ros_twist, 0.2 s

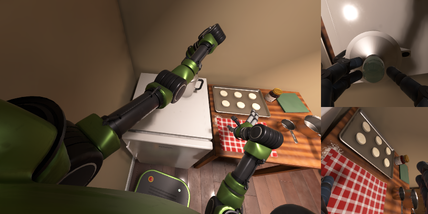R 541 -292 968, 84 -19 -51, 36 -52 78, 126, tips 0 -75 146, 12 74 147, -12 74 147. L 747 47 1053, 0 0 -100, 6 100 0, 37, tips 0 27 146, 12 -26 147, -12 -26 146. Base. Camera 102 22 1577, 52 18 -83, 32 -95 0

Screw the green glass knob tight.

right_twist: {linear: {x: 0.000, y: 0.000, z: 0.000}, angular: {x: 0.00, y: 0.00, z: 0.00}}
right_gripper: {position: 0.126}
right_thumb: {thumb_x: 0.000, thumb_y: 0.000, thumb_z: 0.000}
right_index: {index_x: 0.000, index_y: 0.000, index_z: 0.000}
right_middle: {middle_x: 0.000, middle_y: 0.000, middle_z: 0.000}
left_twist: {linear: {x: 0.000, y: 0.000, z: 0.000}, angular: {x: 0.00, y: 0.00, z: 0.00}}
left_gripper: {position: 0.028}
left_thumb: {thumb_x: 0.000, thumb_y: -0.024, thumb_z: 0.000}
left_index: {index_x: 0.000, index_y: 0.024, index_z: 0.000}
left_middle: {middle_x: 0.000, middle_y: 0.026, middle_z: 0.000}
cmd_vel: {linear: {x: 0.000, y: 0.000}, angular: {z: 0.00}}
